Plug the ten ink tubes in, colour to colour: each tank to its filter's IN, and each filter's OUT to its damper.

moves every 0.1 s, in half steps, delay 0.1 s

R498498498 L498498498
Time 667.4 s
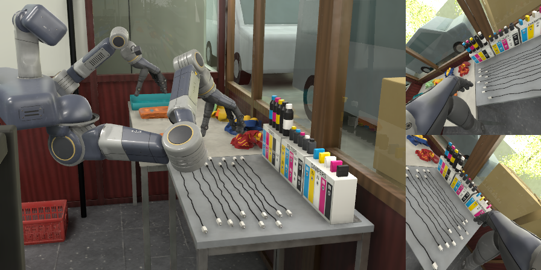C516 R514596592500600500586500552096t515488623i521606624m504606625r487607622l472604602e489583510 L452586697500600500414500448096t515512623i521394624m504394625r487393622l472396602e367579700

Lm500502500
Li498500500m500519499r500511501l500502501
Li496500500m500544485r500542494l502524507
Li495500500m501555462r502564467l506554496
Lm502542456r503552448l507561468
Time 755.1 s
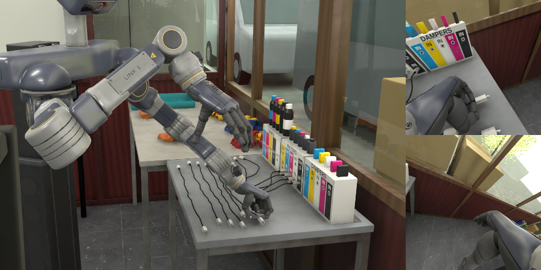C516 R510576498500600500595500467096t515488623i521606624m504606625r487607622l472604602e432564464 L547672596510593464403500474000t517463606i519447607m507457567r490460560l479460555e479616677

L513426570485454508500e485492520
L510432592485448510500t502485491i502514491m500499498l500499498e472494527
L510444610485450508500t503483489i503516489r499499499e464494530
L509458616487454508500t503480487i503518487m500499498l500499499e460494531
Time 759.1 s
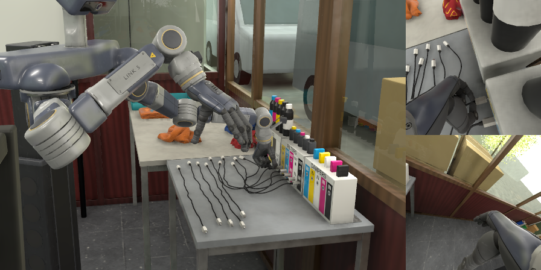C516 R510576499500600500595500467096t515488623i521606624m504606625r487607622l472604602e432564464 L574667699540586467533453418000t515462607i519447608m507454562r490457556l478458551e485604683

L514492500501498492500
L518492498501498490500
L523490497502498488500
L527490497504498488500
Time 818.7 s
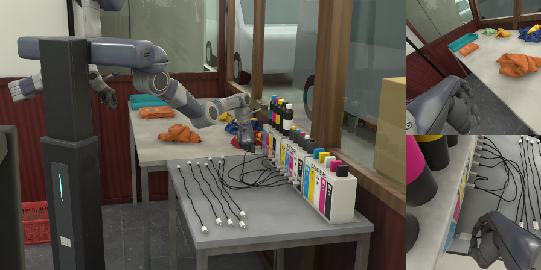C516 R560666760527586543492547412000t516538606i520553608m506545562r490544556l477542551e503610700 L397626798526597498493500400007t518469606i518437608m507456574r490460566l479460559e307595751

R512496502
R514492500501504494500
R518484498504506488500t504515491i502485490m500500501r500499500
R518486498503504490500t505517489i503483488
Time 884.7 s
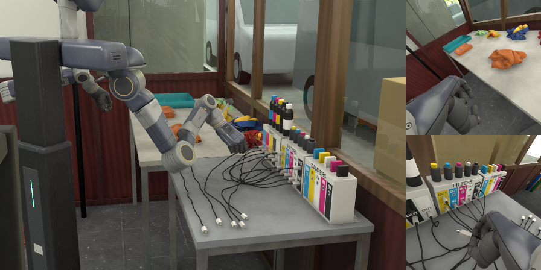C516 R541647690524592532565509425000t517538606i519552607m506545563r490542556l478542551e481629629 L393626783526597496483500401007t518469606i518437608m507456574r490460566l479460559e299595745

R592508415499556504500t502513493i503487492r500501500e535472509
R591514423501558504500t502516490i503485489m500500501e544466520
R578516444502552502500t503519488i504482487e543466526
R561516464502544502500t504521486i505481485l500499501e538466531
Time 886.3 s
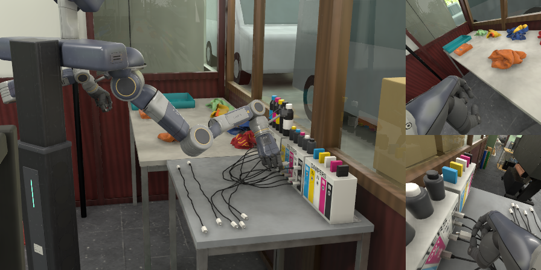C516 R573653666534593514506513401000t517538606i520552608m506545562r490544555l477542550e496617637 L393626783525597496483500401007t518469606i518437608m507456574r490460566l479460559e299595745

R524498503498508518500
R516496504t503514492i502486491
R508496501t503513493i502488492
R506496499
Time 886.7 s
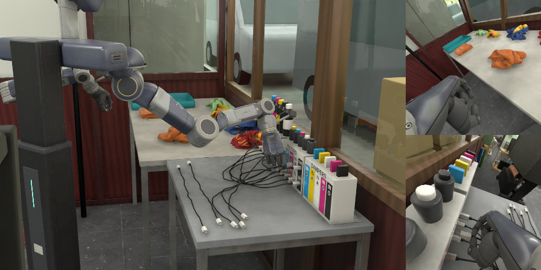C516 R577653667526596511501512401000t517538606i520552608m506545562r490544556l478542551e501610643 L393626783525597496483500401007t518469606i518437608m507456574r490460566l479460559e299595745

R506498499
R506500501
R506498503500500498500
R506496501501500496500t503514492i503486491
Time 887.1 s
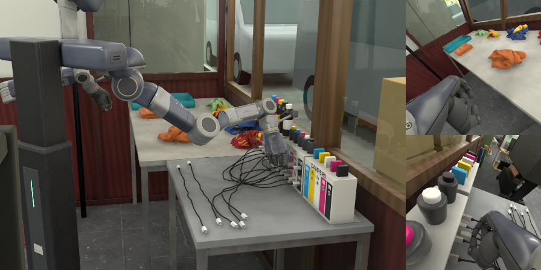C516 R579653667526596511501512401000t516538606i519553608m506545562r490544556l478542551e502609644 L393626783526597496483500401007t518469606i518437608m507456574r490460566l479460559e299595745

R508496501501500494500t504517490i504484489
R508494501501500494500t504519488i504482487
R510494501501500494500t505521486i505480485
R512494500503500494500t505523483i505478482
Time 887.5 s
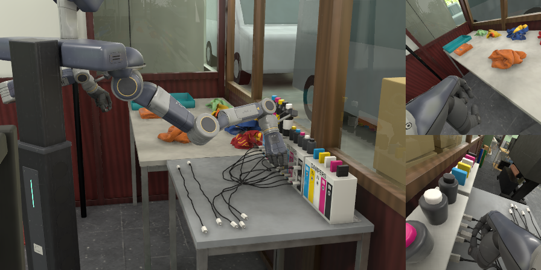C516 R579653667529595512501512401000t516538606i519553608m506545562r490544556l478542551e501609644 L393626783526597496483500401007t518469606i518437608m507456574r490460566l479460559e299595745

R512494502503500494500t506525481i506476480
hold
hold
R510494499501500496500
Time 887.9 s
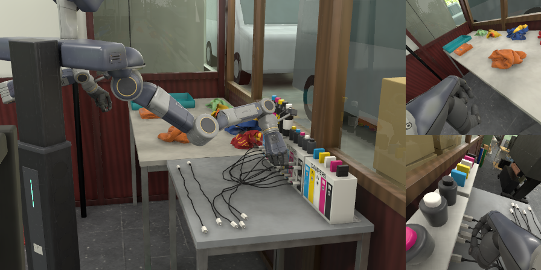C516 R580652667531594512500513401000t515539606i519553608m506545562r490544556l478542551e501610643 L393626783526597496483500401007t518469606i518437608m507456574r490460566l479460559e299595745

R512492500
R514492500501500492500
R518494504502500488500
R521494507502498488500
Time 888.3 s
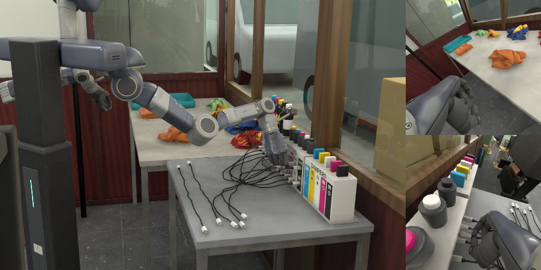C516 R580652667533594512500513401000t515539606i519553608m506545562r490544556l478542551e501610643 L393626783526597496483500401007t518469606i518437608m507456574r490460566l479460559e299595745

R525492507504498488500
R529490508
R529492508
R529490510
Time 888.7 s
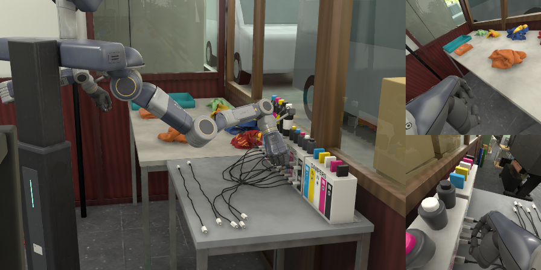C516 R581652667538592513500514401000t514539606i519553608m506545562r490544556l478542551e500611643 L392626783526597496483500401007t518469606i518437608m507456574r490460566l479460559e299595745

R533488510
hold
hold
hold
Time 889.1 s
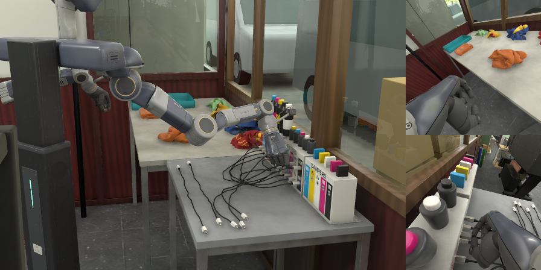C516 R581652668537592513499514401000t514540606i519554608m506545562r490544556l478542551e501610644 L392626783526596496483500401007t518469606i518437608m507456574r490460566l479460559e299595745

R512488502
R495490495t507524481
R493492495t506518487i504482486m500499503r500499502l500499501
Rt504505496i501497495m500500505r500498506l501498505
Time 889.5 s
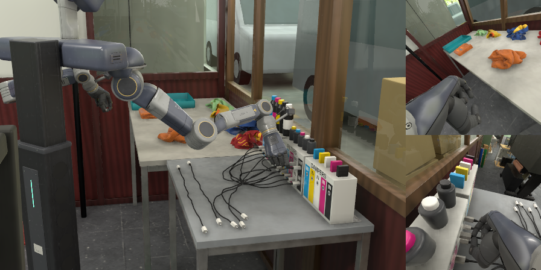C516 R581652668539591514501515401000t515539606i519553608m506545562r490544556l478542551e499613642 L393626783525597496483500401007t518469606i518437608m507456574r490460566l479460559e300595745

Rt503493500i499508499m500499509l500499506
Rt503492500i499510499m500499506r500499504l501499507
Rt503492501i499510501m500500504r500500502
Rt500496501i499504501m500500502r500500502l501499503
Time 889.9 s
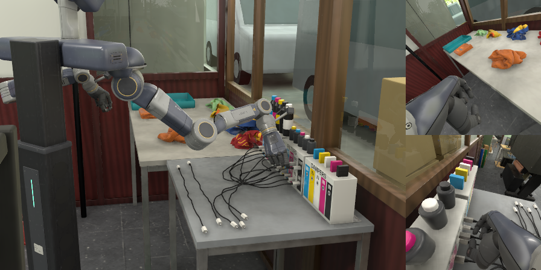C516 R581651667539591514501515401004t517533606i518561607m506544571r490541562l478540558e499613641 L393626783526597496483500401007t518469606i518437608m507456574r490460566l479460559e299595745

Rt500499500m500500504r500500502
Ri500499500r500500502
Ri500499500m500500502
R494498499r500499501
